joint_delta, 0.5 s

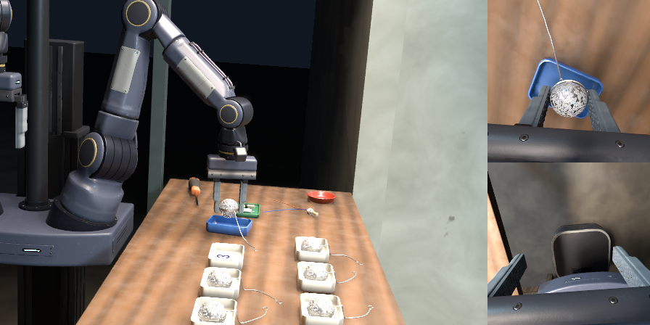R joints -44 40 0 58 -14 96 44, 440 70 253, 0 0 -100, 0 -100 0, 110. L joints 45 -12 -32 120 -13 51 -61, 96 498 61, 1 0 -100, 17 -99 0, 46. Torso joints 402. Camera 1645 575 509, -98 -3 -21, -5 100 7

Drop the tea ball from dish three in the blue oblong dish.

R500500500501500500500500 L502497497503498499497494
